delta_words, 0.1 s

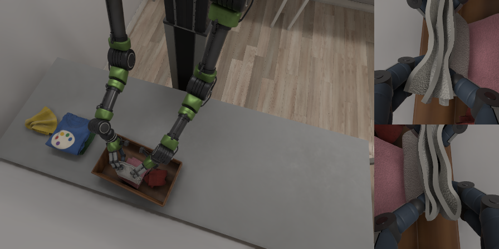R -338 924 106, 21 46 -86, -21 -84 -50, 8, tips 0 -10 147, 12 14 148, -12 16 147. L -258 924 72, -76 46 -45, 21 84 50, 8, tips 0 10 147, 12 -15 148, -12 -16 147. Base. Camera 1835, 1 94 34, 100 -1 0

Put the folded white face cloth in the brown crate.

R right 2 down 7 away 7 tipaway 3 tipright 1 close 8t500509496i500491497m500493498 L right 3 down 7 away 7 tipaway 2 tipright 1 close 8t500489495i500510497m500506498 B500500500
